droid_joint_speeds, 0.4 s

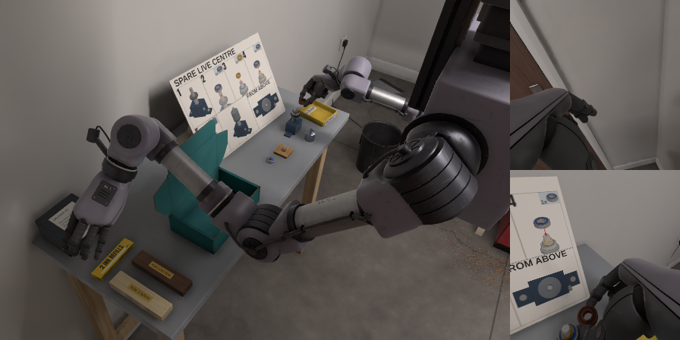R joints -7 33 109 16 -57 78, 499 -424 112, 38 42 -82, 63 -77 -9, 11, tips 14 27 124, 22 63 126, 5 44 68, -11 40 60, -27 38 55. L joints 37 5 83 -36 -106 89, 583 423 252, 29 5 -96, 19 -98 0, 96, tips 15 12 123, 26 -105 124, 5 -106 125, -16 -106 122, -40 -102 103. Torso joints 724. Base. Camera 48 726 945, 34 -63 -69, -85 -52 5

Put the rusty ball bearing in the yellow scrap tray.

[0.15, 0.00, -0.45, -0.15, -0.10, -0.39, 1.00, 0.000, 0.000, 0.000, 0.000, 0.000, 0.000, 0.000, 0.000, -0.007, 0.000, 0.003, -0.007, 0.000, 0.002, -0.007, 0.00, 0.00, 0.00, 0.00, 0.00, 0.00, 0.00, 0.000, 0.000, 0.000, 0.000, 0.000, 0.000, 0.000, 0.000, 0.000, 0.000, 0.000, 0.000, 0.000, 0.000, 0.000, 0.000, 0.000, 0.000, 0.000]
